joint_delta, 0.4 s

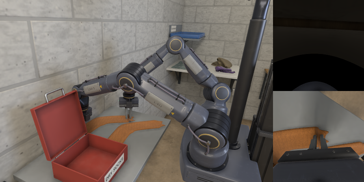R joints -26 52 -15 86 -10 49 84, 519 -67 814, 0 0 -100, -87 -50 0, 12. L joints -5 63 -4 51 -19 61 7, 673 179 815, 11 0 -99, -6 -100 0, 5. Torso joints 455. Base. Camera 82 844 1355, 37 -86 -35, -91 -40 3

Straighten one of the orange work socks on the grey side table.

R501503501494501503500494 L500501501502501496501502 B500500500
